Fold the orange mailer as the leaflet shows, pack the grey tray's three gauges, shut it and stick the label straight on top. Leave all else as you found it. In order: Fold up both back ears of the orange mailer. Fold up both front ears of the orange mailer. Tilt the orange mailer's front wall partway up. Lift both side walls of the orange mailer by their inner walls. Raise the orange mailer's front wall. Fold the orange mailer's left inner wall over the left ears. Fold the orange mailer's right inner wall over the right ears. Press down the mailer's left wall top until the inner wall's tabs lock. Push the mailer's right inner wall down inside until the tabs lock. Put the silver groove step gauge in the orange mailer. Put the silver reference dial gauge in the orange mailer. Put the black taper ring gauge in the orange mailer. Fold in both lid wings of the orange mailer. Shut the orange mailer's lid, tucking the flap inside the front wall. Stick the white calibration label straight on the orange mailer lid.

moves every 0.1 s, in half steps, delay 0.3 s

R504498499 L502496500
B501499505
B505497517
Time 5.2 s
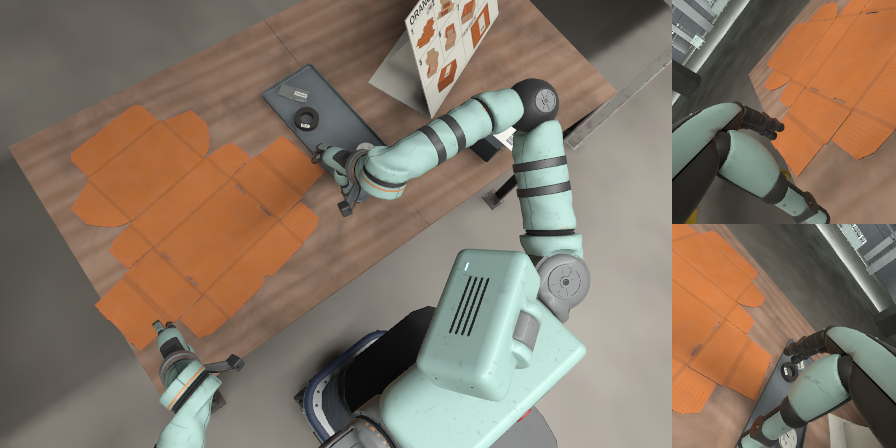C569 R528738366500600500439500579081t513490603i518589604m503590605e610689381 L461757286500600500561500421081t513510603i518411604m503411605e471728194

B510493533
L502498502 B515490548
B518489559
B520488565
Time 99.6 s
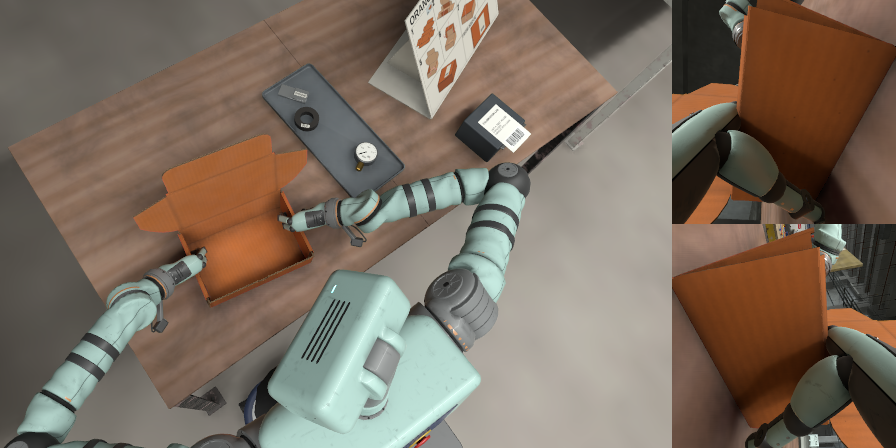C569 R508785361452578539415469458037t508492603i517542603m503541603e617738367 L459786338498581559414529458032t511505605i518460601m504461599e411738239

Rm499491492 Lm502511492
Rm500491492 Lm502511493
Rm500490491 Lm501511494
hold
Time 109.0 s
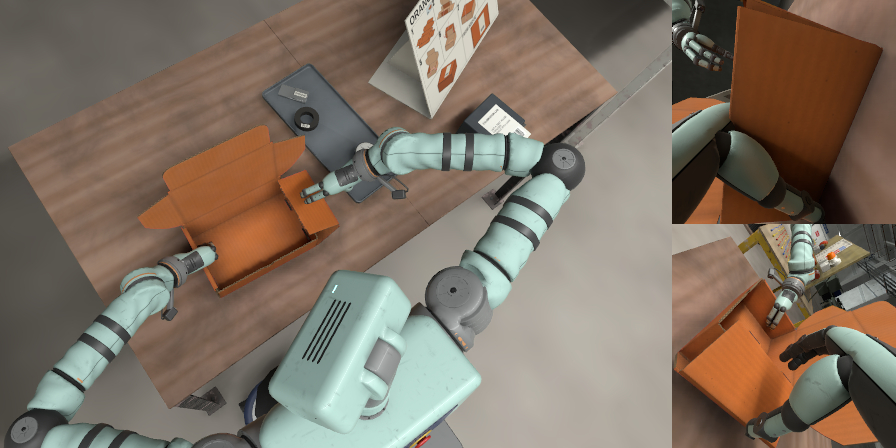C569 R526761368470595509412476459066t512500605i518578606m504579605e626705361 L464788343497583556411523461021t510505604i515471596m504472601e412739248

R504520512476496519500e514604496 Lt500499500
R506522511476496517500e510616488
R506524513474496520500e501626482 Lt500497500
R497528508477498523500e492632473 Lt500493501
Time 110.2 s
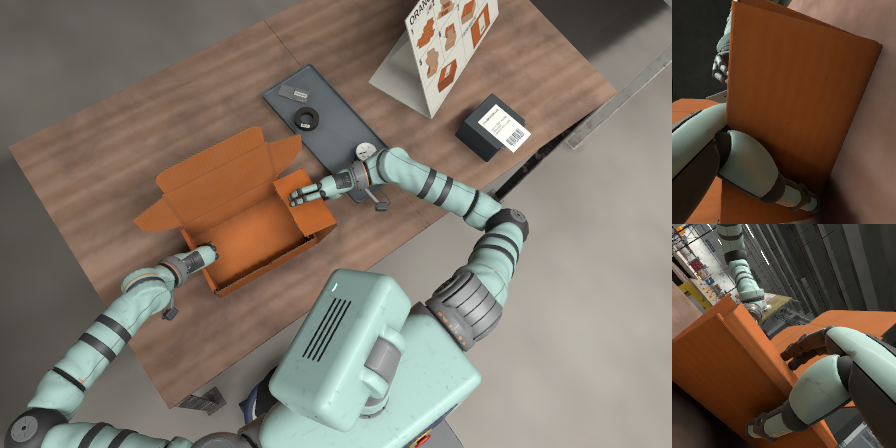C569 R516773367430570488436430468067t512500605i518580605m504579605e625761351 L464788343496582557411523461016t510501605i515472595m504473600e412738248

R466518503534518497500t501509501i500495501m500497500 Lt494503498
R473518506528516498500 Lt493490502
R484520502518508496500i500494501 Lt495487504
R494522501509502493500
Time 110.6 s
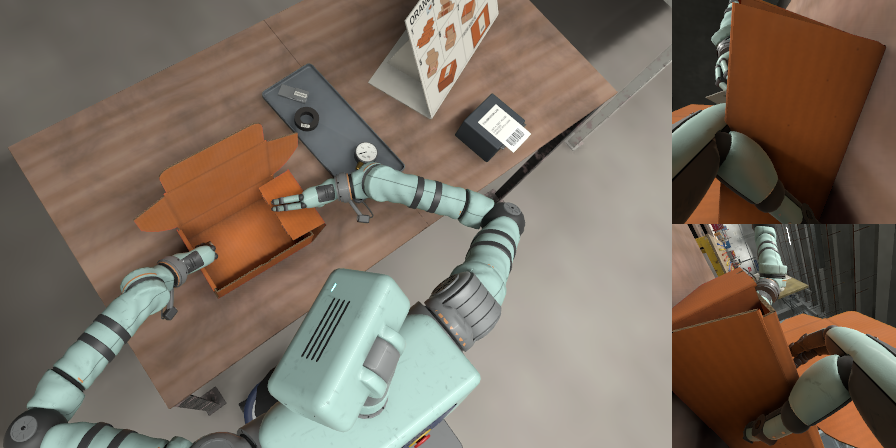C569 R507777367432571515430442459069t513498604i518581605m504578605e623759354 L464788343496582557411523461034t507519599i515472595m504474599e412738248

Rt501505500i500492501m500497500 Lt499495501
Rm500496500
Rt501503500m501496500
hold
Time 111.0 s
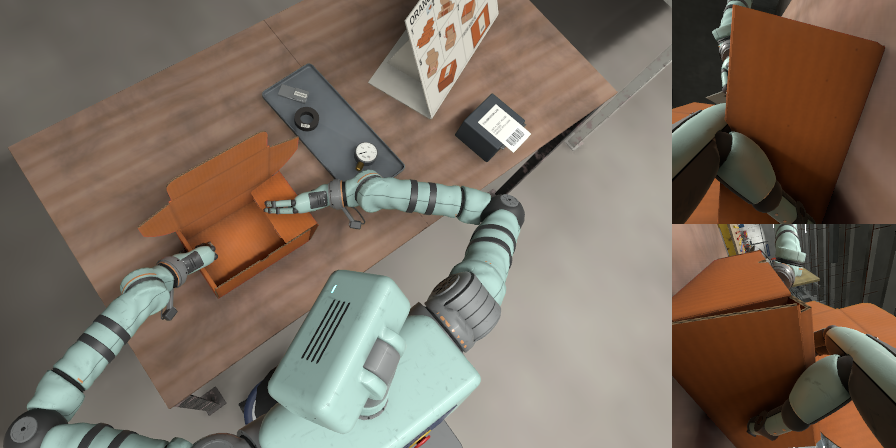C569 R505780368434570526427447456067t512503605i517585604m503579605e622756357 L463788343496582557411523461023t501509602i515472595m504474599e412738248

R496506503499498496500t501500500i501491501m501497500
R492494499498490498500i501492501 L502512500
R488484498496486501500t500499500e485506506
R486484500498490502500i501495501e485502508
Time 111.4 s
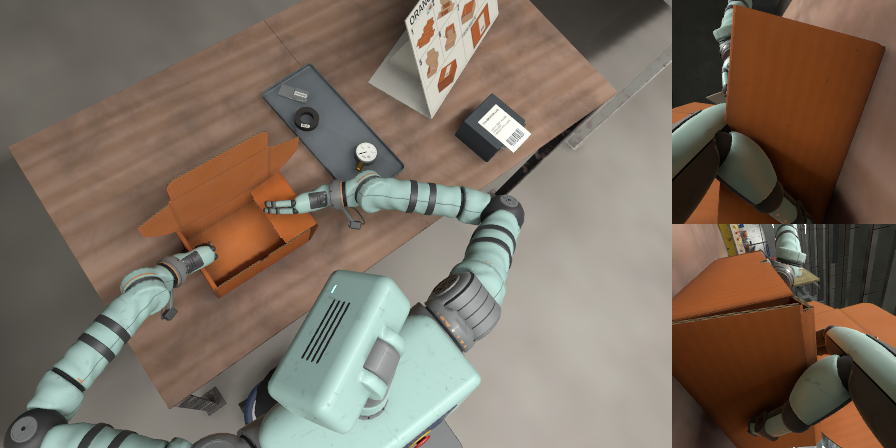C569 R505780368433570526427447456067t512503605i517585604m503579605e621756357 L464788343497582557411523461022t501507602i515472595m504474599e412739248

R486490500t500503501i500499501m500501501
R488496500t501502500i500501500m500502500
R490500499m500502500
R492502499t501503500m500501500
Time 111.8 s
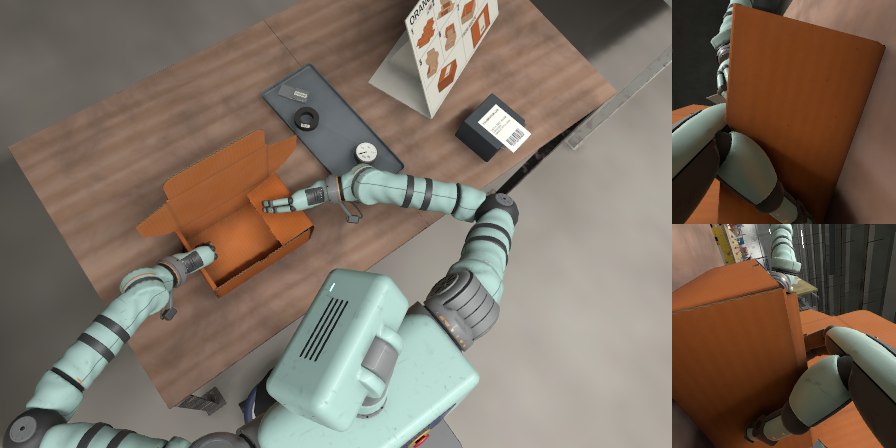C569 R502778368431569520431445452066t512498604i518578605m503576605e619757358 L463788343497582557411523461022t501507602i515472595m504474599e412739247

Rt501504501
R496500499t501505501
hold
Rt501506501
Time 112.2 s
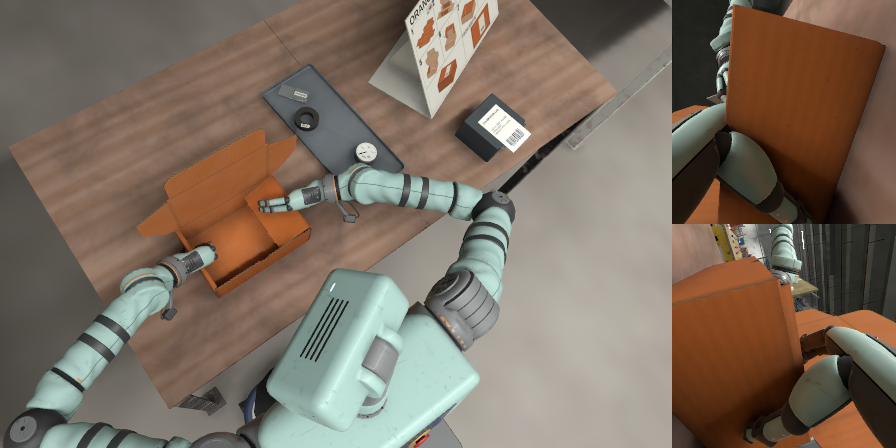C569 R501778368431570520431446452069t512497604i518579605m503579605e617757359 L464788343497582557411523462022t501507602i515472595m504474599e412739247

Rt501507501
Ri500490500m500490500
R498498498i500483501m500486501
Ri502484501m499486501
Ri501483499m500485499
Ri500482496m500485497
Ri499481495m501485496
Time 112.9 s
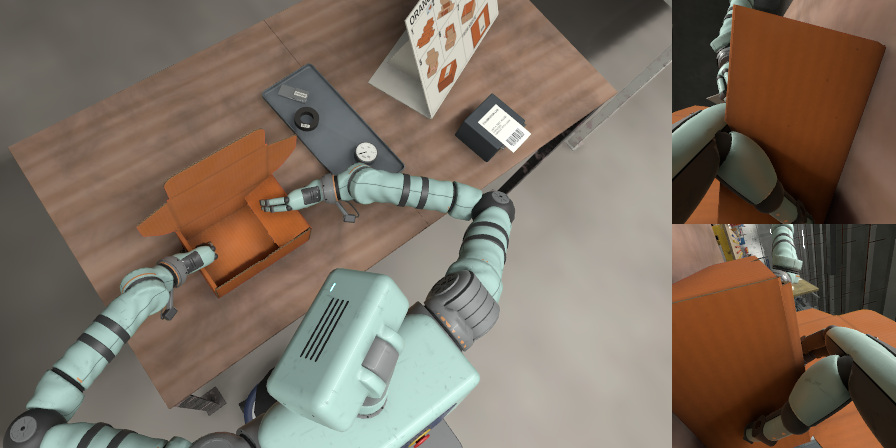C569 R501778368431570520431446452058t512498604i518567606m503569606e617757359 L464788343497582557411523462022t501507602i515472595m504474599e412739247

Ri499482493m501486496
Ri498483492m500487496
Ri498485492m500490497
Ri499487494
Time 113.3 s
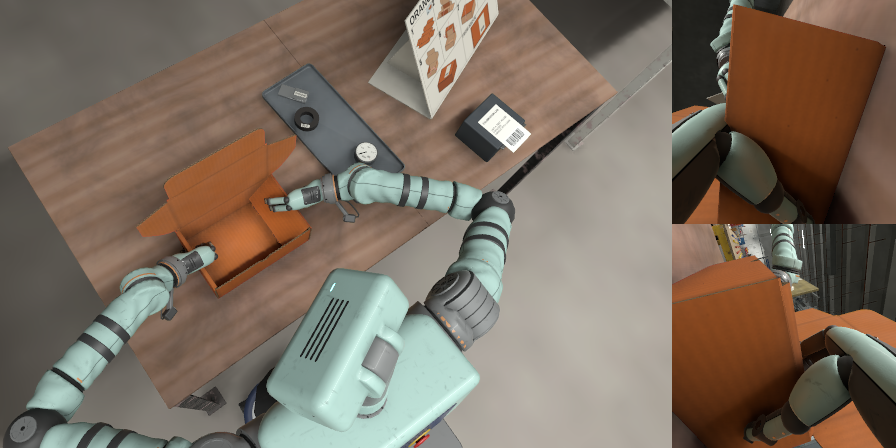C569 R501778368431570520431446452039t512498604i518547603m504551603e617757359 L464788343497582557411523462022t501507602i515472595m504474599e412739247

Ri499490496
Ri499494499
hold
hold
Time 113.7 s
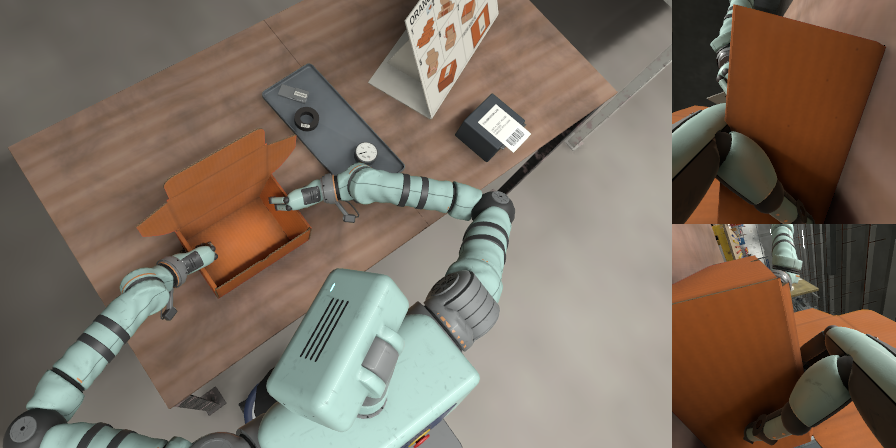C569 R501778368431570520431446452026t512498604i517532596m504540600e617757359 L464788343497582557411523462022t501507602i515472595m504474599e412739247

hold
hold
R499512504505498491500 L499512496
R499526510510498484500 L497512494
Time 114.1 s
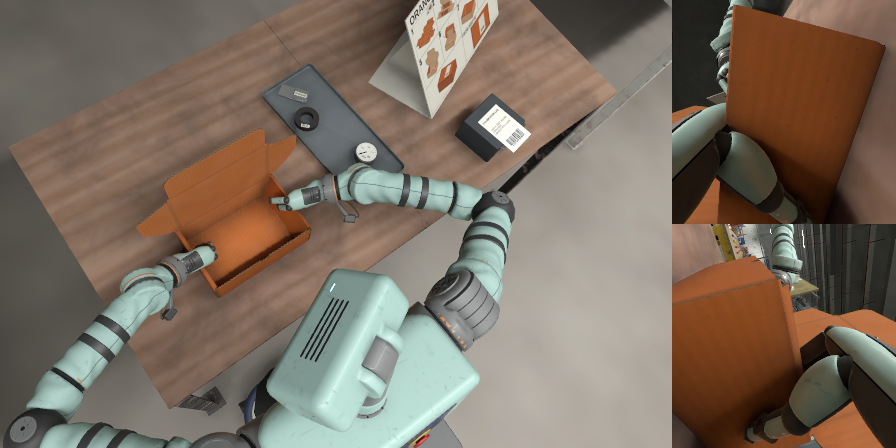C569 R501778368431570520431446452024t512498604i516529596m504539599e617757359 L464788343497582557411523462022t501507602i515472595m504474599e412739247

R499532510510500486500i501509503 L497512496
R499530506507500491500i500509502
R498526502i500509502
R498522498i499509501
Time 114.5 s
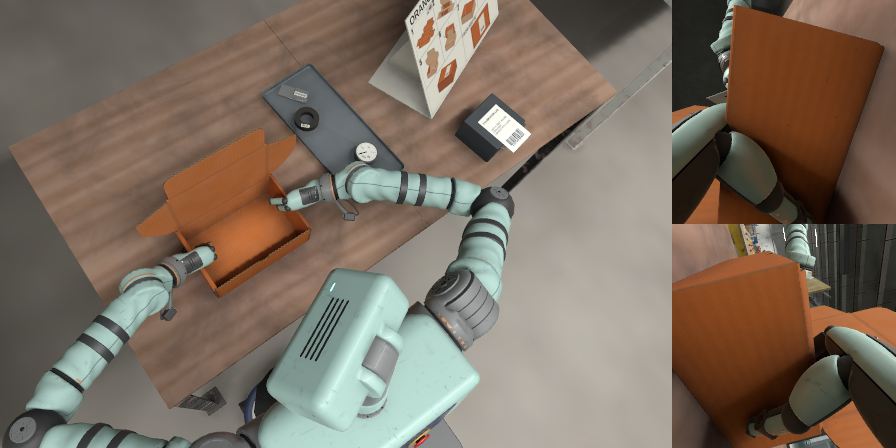C569 R501782370436573523428453449020t513502605i516530597m504539599e616755361 L463788343497582557411523461022t501507602i515472595m504474599e412738247

R498522498i500502501
R498516500504500499500i501498500m500499499
R503508504507500495500i501495499
R505498505511500492500i500496499
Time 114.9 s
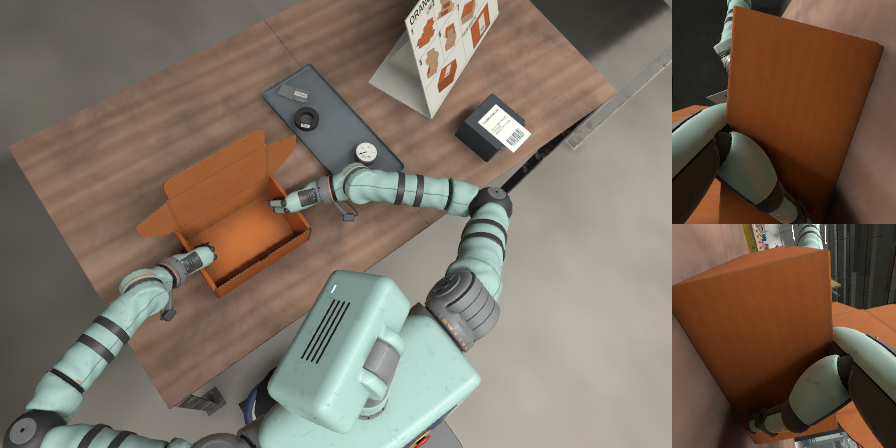C569 R501786370439575524426456449024t513504605i516541599m504539600e615756361 L463788343496582557411523461022t501507602i515472595m504474599e412738247

R507496507513498492500i500497499m501497498
R507498507511498492500i499495499m501495497e501480508
R505506503507500495500i500494498m500494496e501488504
R504512501506500497500i499492497m499493495
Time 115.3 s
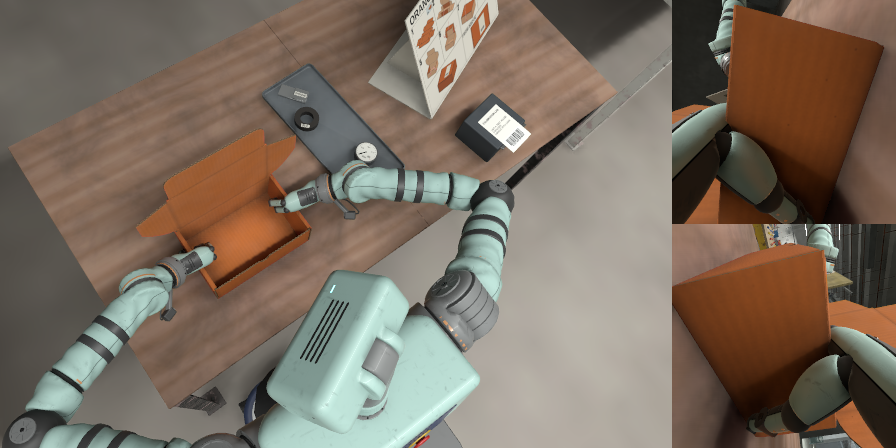C569 R502786371444578527423464447023t513504605i517539600m504541600e615752363 L463788343496582557411523461022t501507602i515472595m504474599e412738247

R504516501504500497500i499491495m499492494
R504520501504500497500i497491493m498491494
R505520503504500497500m499490494
R503520504506500497500i499493494m501489494
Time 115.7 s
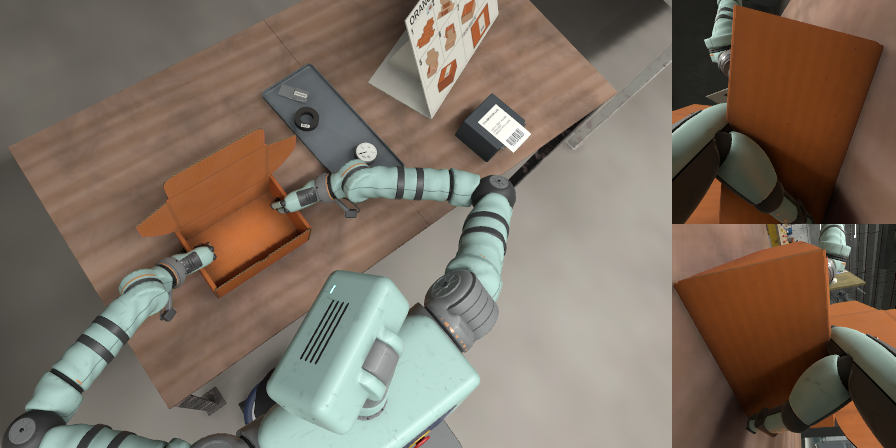C569 R503786371448579531422470445022t513504605i519537601m506540599e614749365 L463788343495582557411523461021t501507602i515472595m504474599e412738247

hold
R505520505
hold
hold
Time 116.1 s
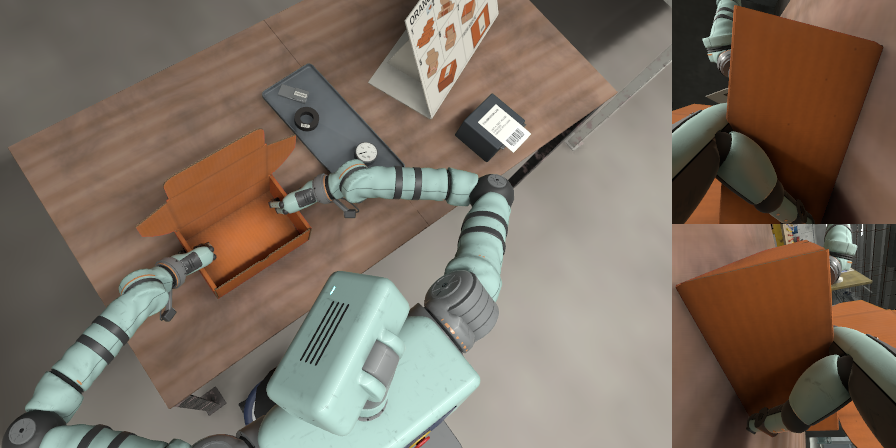C569 R502786371450581531421472445021t513504605i517536599m504538599e613748365 L463788343495582557411522460021t501507602i515472595m504474599e412738247

R505522505
R503524504
R503526504
R503526504505500503500i501501501m500502500
Ri501502502m501505500
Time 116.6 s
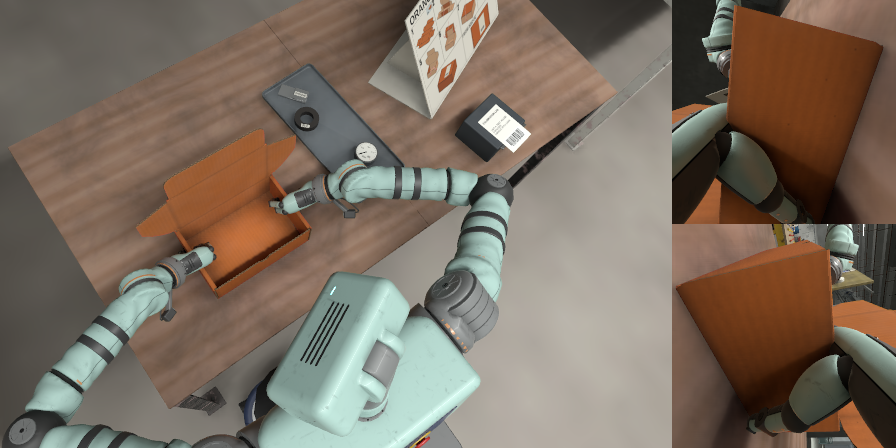C569 R502787371450581531421473445020t513504605i517536598m504537599e613748365 L463788342495582557411522460021t501507602i515472595m504474599e412738248

Ri502503503m501506500
Ri502502502m502505500
Ri500501501m500500501
R501518504i499499499m499497500 L502510498508500499500
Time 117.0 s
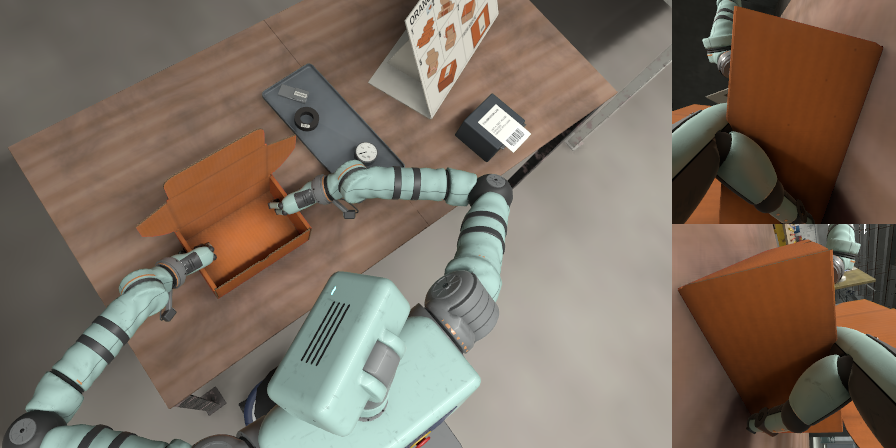C569 R502787371452582531420473446022t513504605i517537599m504540599e613749365 L463788342496582557411523461021t501507602i515472595m504474599e412738248

R496504503i498498498m499496500 L500504498508490497500
R494482499 L502492498509478495500
R494452497i499498498 L501476496509474495500
R497426492i500498498 L499456494509476495500
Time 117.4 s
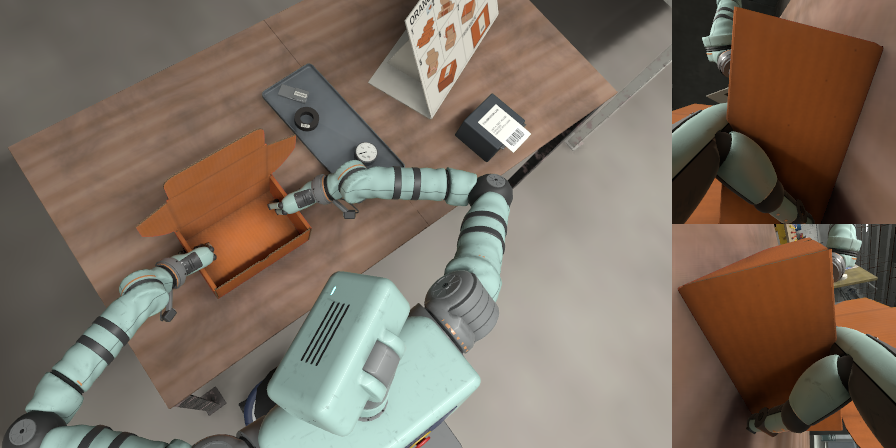C569 R502787371452582532420474446023t513504605i518538600m504541599e613749365 L463788342495582557412523459021t501507602i515472595m504474599e412738247

R503412490i500499500 L501434492508486497500
R509412493i500500501 L503420492504494499500
R531436504498500500500i500501501 L501418490500498500500
R557466514495500497500 L493428481495500497500
